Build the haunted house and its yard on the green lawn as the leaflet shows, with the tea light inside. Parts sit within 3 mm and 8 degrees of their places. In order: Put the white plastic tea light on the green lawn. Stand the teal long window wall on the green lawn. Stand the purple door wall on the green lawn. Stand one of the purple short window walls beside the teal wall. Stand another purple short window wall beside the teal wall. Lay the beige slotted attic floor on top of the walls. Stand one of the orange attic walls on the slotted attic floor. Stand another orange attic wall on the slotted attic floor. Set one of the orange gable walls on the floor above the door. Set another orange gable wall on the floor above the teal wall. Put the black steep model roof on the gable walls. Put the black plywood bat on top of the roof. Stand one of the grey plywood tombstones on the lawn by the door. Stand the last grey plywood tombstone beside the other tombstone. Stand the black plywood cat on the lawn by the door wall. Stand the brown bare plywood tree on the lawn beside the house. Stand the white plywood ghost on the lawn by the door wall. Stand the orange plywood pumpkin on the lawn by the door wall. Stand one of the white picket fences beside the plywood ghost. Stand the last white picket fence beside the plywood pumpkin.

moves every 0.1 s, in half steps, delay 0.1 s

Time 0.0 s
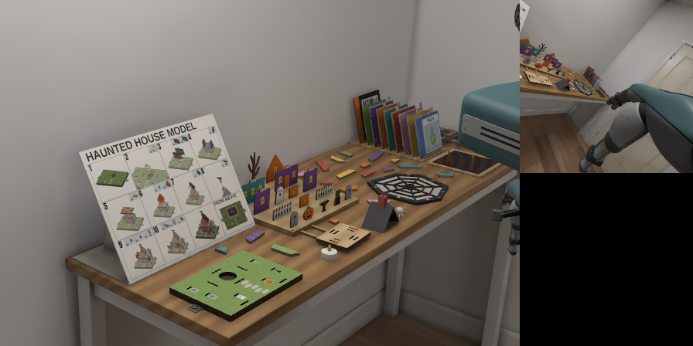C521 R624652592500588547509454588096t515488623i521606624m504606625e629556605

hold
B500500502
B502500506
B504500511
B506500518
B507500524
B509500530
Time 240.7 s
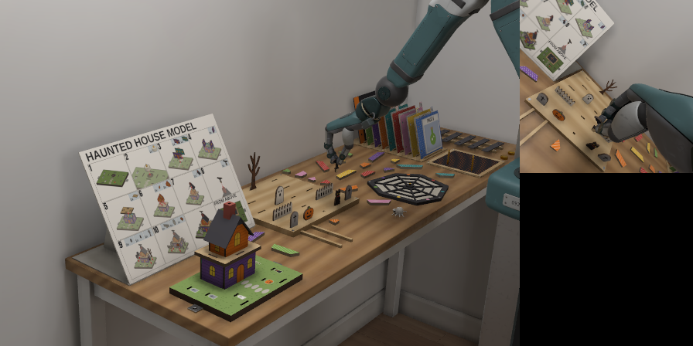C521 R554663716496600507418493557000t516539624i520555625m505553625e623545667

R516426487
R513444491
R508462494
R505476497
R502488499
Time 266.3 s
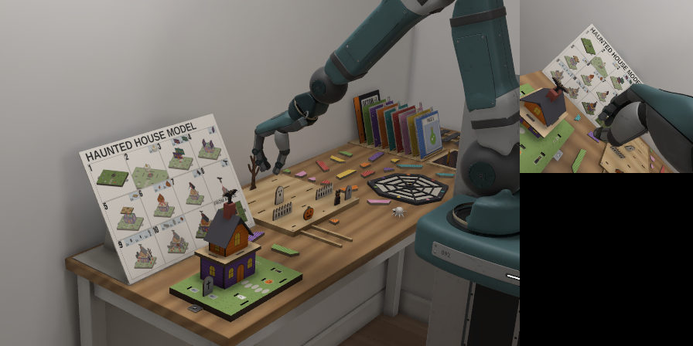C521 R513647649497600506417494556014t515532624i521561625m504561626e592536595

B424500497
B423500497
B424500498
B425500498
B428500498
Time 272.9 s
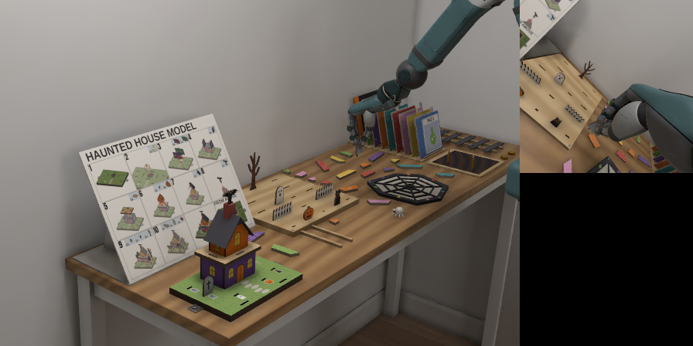C521 R570658742497600507420493560000t515539624i521554625m504553626e641544687

R510446497
R505464497
R502480499
hold
hold
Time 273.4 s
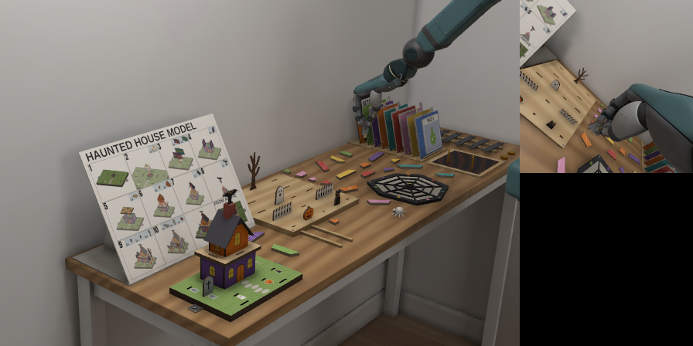C521 R572648741497600507420494560000t515539624i521554625m504553626e649539680

R500500500
hold
B501500499
B506500499
B513500500
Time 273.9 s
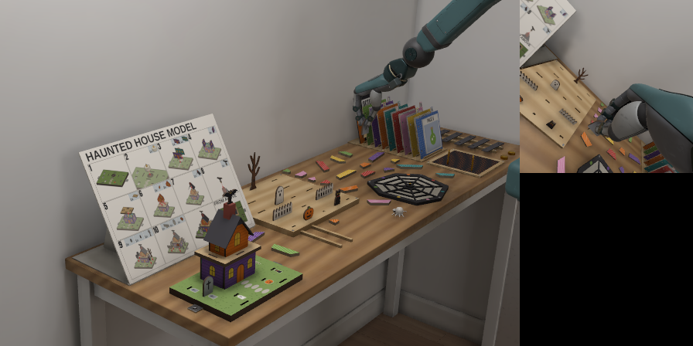C521 R572647741497600507420494560000t515539624i521554625m504553626e650539680

B521500501
B528500501
B535500501
B541500501
B547500502
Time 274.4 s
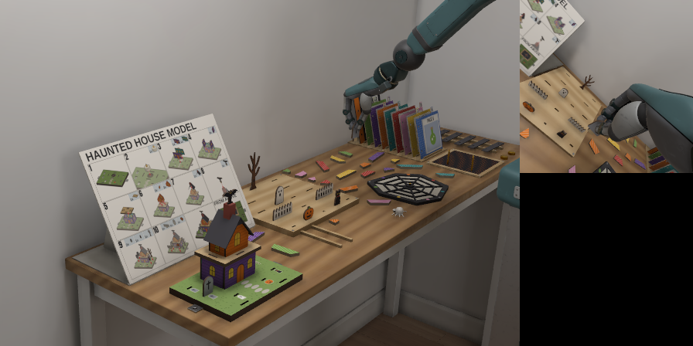C521 R563647730497600507420494560000t515539624i521554625m504553626e642539671

B553500502
B559500502
B563500501
B567500501
B570500502
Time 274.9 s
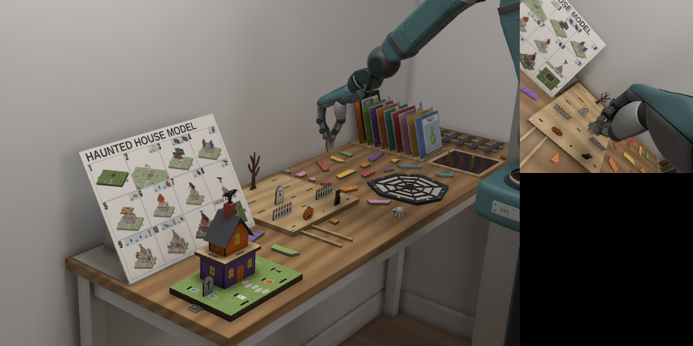C521 R545648707497600507420494560000t515539624i521554625m504553626e625539649

B573500502
B575500502
B577500502
B577500502
B576500502
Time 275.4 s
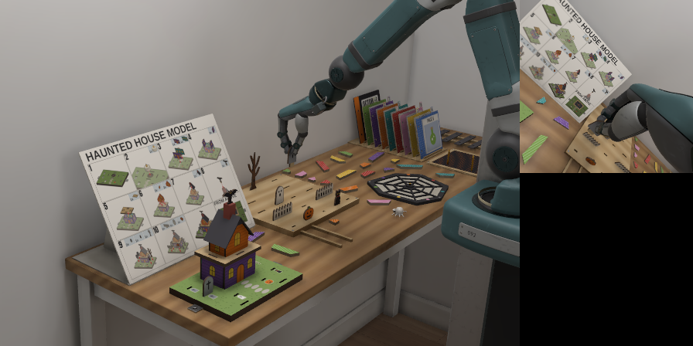C521 R520648677497600507420494559000t515539624i521554625m504553626e601539620

B576500502
B575500502
B573500502
B569500502
B566500502
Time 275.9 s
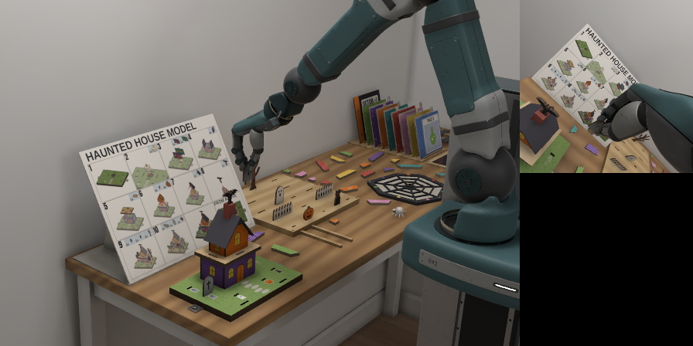C521 R496648646497600507419494559000t515539624i521554625m504553626e577539589

B561500501
R500500500 B557500501
B551500501
B546500501
B539500501
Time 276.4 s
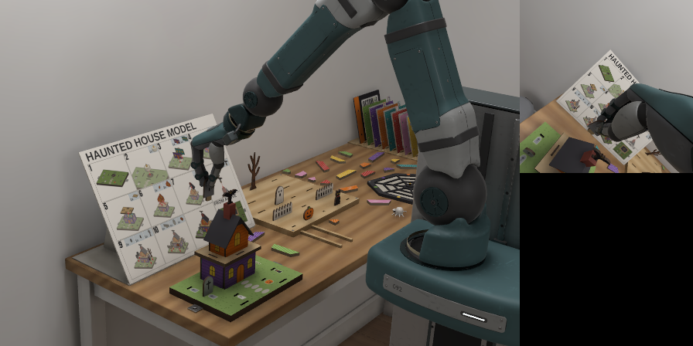C521 R477648622497600507419494558000t515539624i521554625m504553626e558539565

B533500501
B526500501
B519500500
B511500500
hold
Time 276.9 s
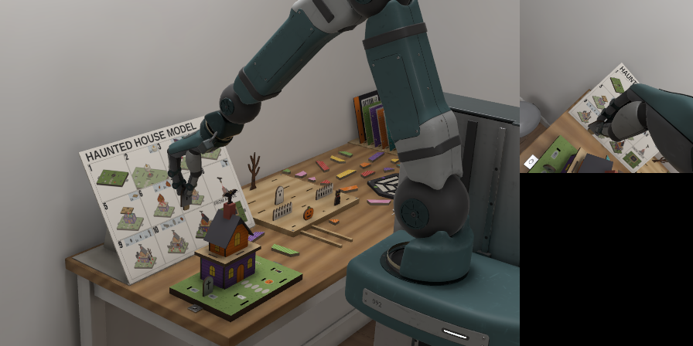C521 R468648610497600507419494558000t515539624i521554625m504553626e548539552

hold
R501504502 B500500500
R500522500
R502544499
R504570503502498499500
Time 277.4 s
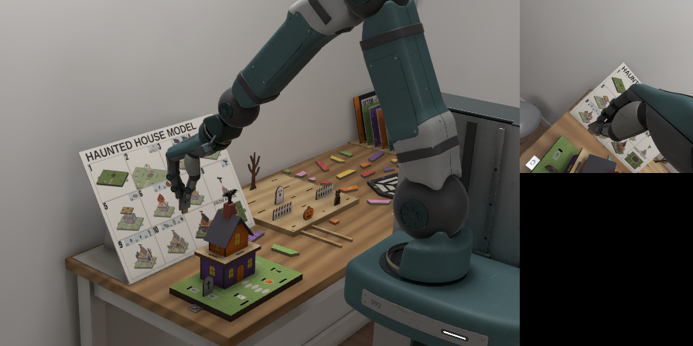C521 R468650610497600507419494558000t515539624i521554625m504553626e546540552

R505586506
R505596504503498501500
R505596504504498500500
R506598503
R506594503
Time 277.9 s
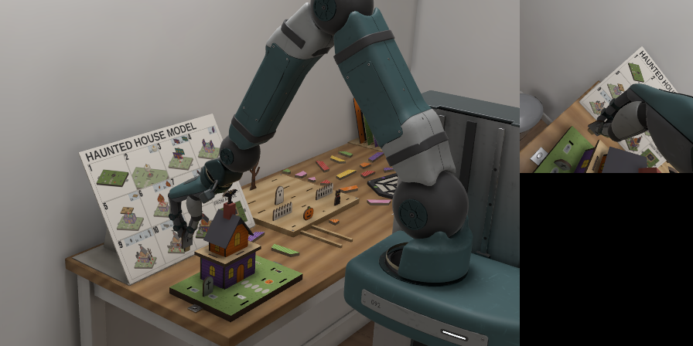C521 R469673611498600510418493556000t515539624i521554625m504553626e535548561

R504580503503500501500
R504560503503498501500
R503542501
R503528501
R500518500
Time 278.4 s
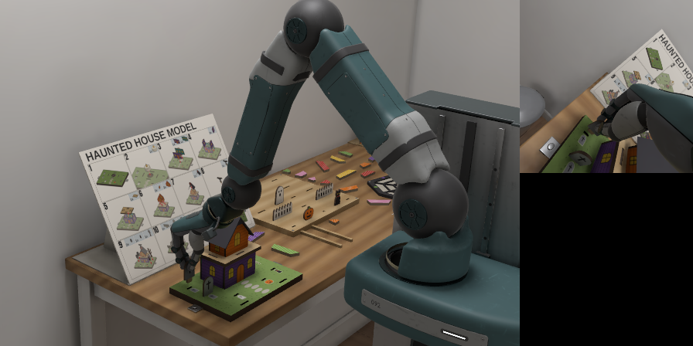C521 R470690612498599511417492556000t515539624i521554625m504553626e525558570

R500508500500500500500
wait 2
R500500500
R501502502
hold
R501504502
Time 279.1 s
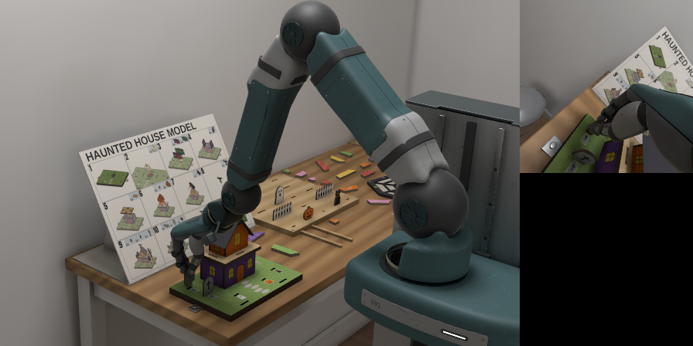C521 R470692612498599511417492556000t515539624i521554625m504553626e523560571

R500506500
R500508500
R500510500
R500510500
R500510500
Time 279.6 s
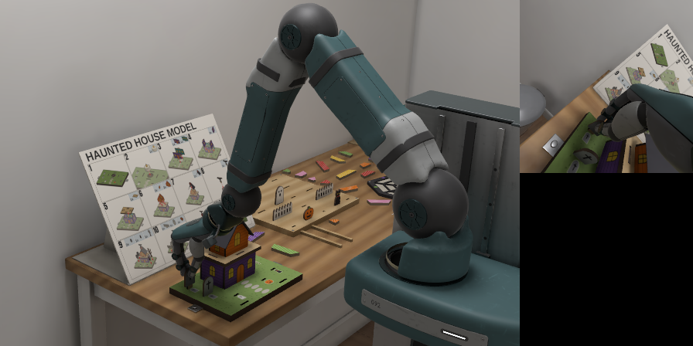C521 R470693612498599511418492556000t515539624i521554625m504553626e522562572

R500508500
R500508500
hold
R500502500
hold
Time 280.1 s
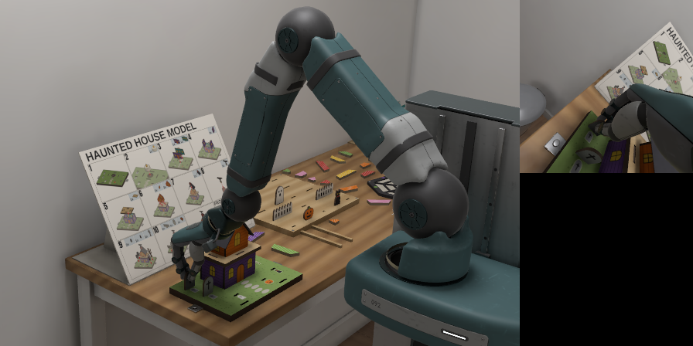C521 R470695612498599511418492556000t515539624i521554625m504553626e521563573

hold
Rt501504499i500498500m500498499
Rt500501500i500499500m500499500
Rt500498500i500502500m500502500
Rt500496500i500504500m500504500
Rt500494500i500507500m500509500
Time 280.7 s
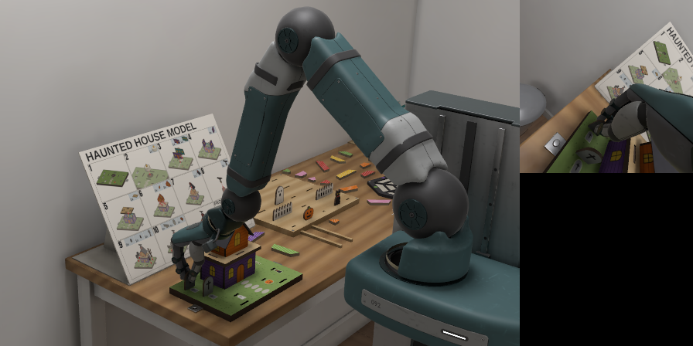C521 R470695612498599511418492556002t515537625i521556625m504554626e521563573

Rt500495500m500507500
Ri500503500
Rm500501500
R500486500
R500462500
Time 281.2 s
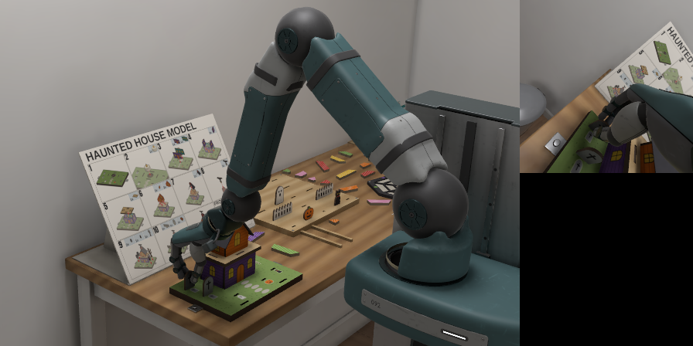C521 R470695612498599511418492556014t515532625i522561626m504562626e521563573

R501434502500502500500
R503412501498502501500
R500400500496504500500
R500394500496504500500
R500394500496504500500
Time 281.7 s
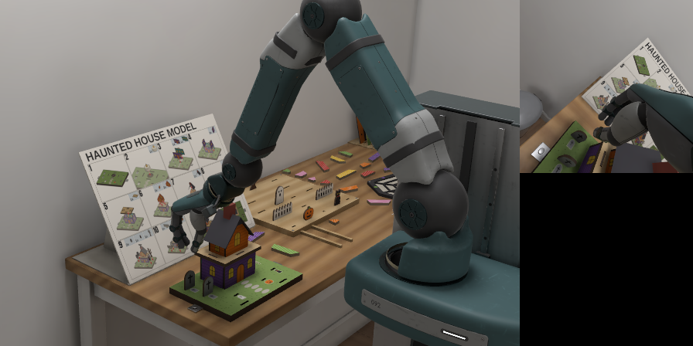C521 R470675612498600510419492558014t515532625i522561626m504562626e531552566

R500394500
R500404500497502499500
R500422500497502499500
R501446502497504499500
R499466503
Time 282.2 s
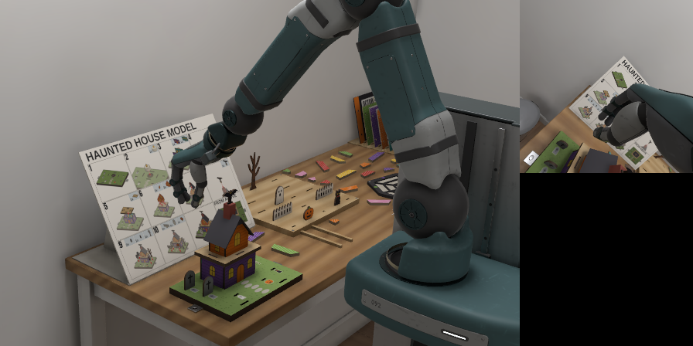C521 R470652612498600507420494560014t515532625i522561626m504562626e545541554

R498480501
R499492498500500500500
hold
R500500500
hold
B498500500
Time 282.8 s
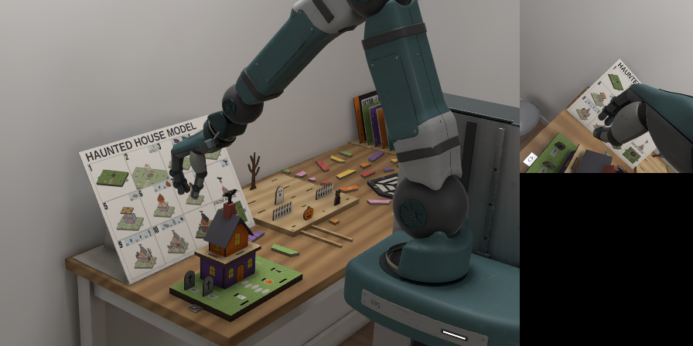C521 R470648612498600507421494560014t515532625i522561626m504562626e547539552

B493500500
B486500500
B478500500
B470500499
B463500499
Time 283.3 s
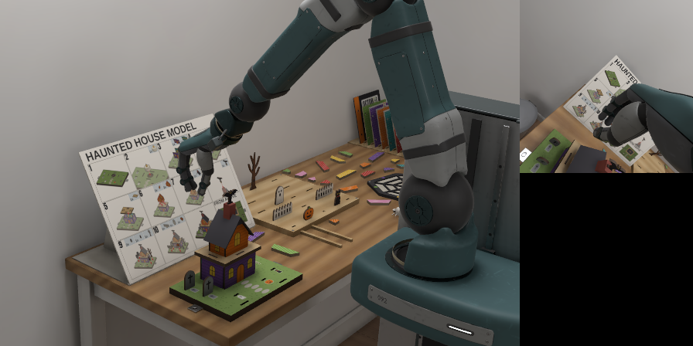C521 R474648617498600507421494560014t515532625i522561626m504562626e550539556

B456500499
B450500499
B444500499
B439500499
B434500499
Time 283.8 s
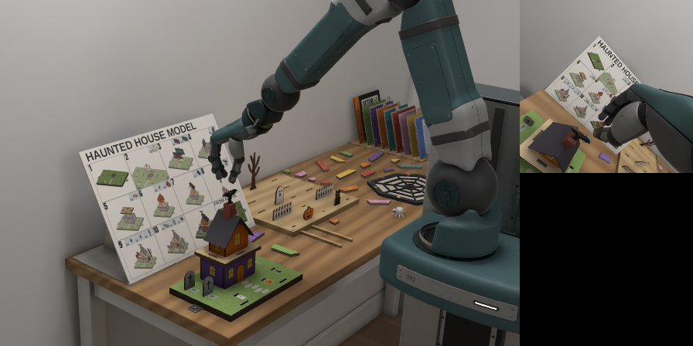C521 R489648637498600507421494561014t515532625i522561626m504562626e565539574

B431500499
B428500499
B426500499
B424500499
B424500499
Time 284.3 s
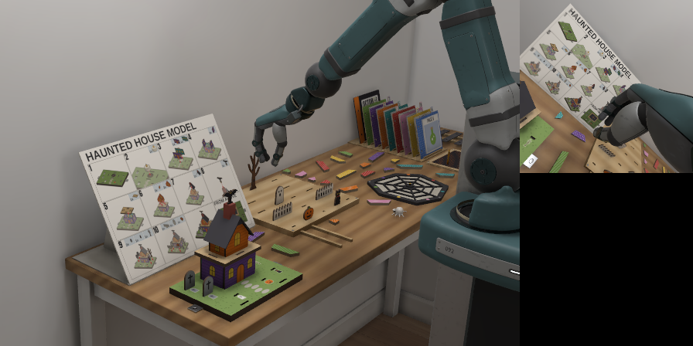C521 R512648667498600507421494561014t515532625i522561626m504562626e587539602

B424500499
B425500499
B427500499
B430500499
B434500499
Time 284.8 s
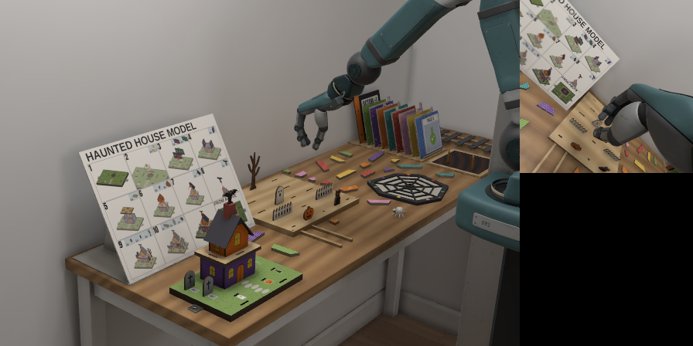C521 R537648697498600507421494561014t515532625i522561626m504562626e611539633

B438500499
B443500500
B448500500
B455500500
B461500499
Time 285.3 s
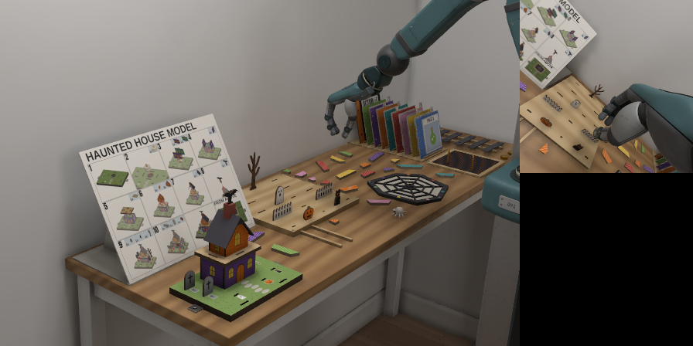C521 R555648721498600507421494561014t515532625i522561626m504562626e630539657

B469500499
B476500499
B484500500
B491500500
hold
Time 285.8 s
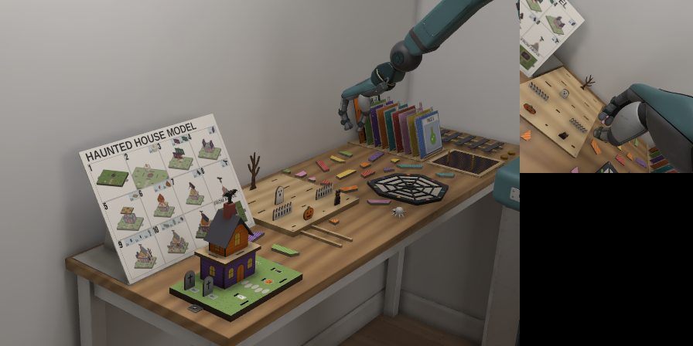C521 R564648731498600507421494561014t515532625i522561626m504562626e640539669

hold
R499504498
R496522502t500499500i500501500m500501500
R493548504500498500500
R487576505
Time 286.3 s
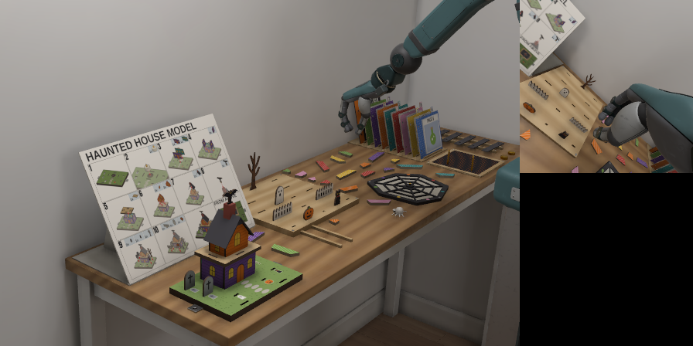C521 R563651732498600507421494561015t515532625i522562626m504562626e639540671

R481596503502496499500
R480606504
R480608504
R481608503500498500500
R485602501
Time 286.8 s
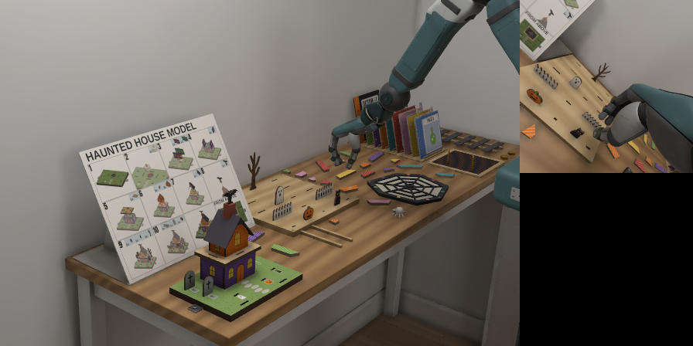C521 R559676733498600507420495559016t515531625i522562626m504563626e624550682

R491588500
R496566500501498502500
R499544498
R499528498
R500514500500500500500
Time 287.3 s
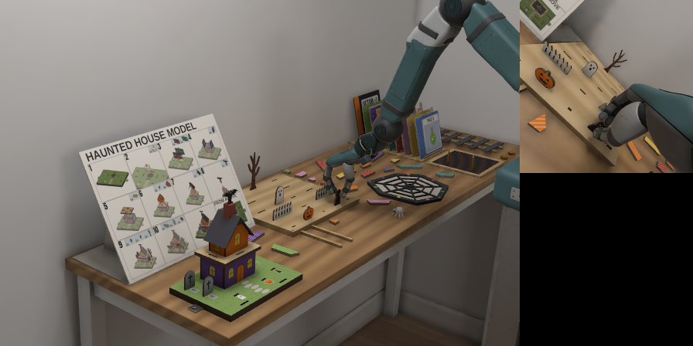C521 R557694733498600507419494558016t515531625i522562626m504563626e613564691

hold
hold
R500498500
Rt500506500i500494500m500494500
hold
Rt500506500i500494500m500494500
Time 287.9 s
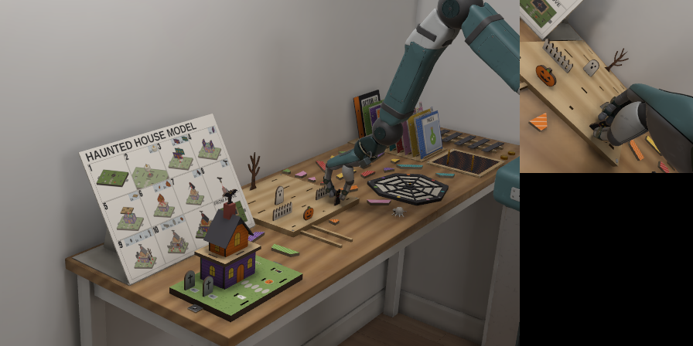C521 R557696733498600507419494558011t515534625i522560626m504560626e612565692

Rt500506500i499494500m500494500
Rt500505500i500494500m500494500
Rt500503499m500497499
Rt500505498i500496498
Rt501510496i499495497m500498498
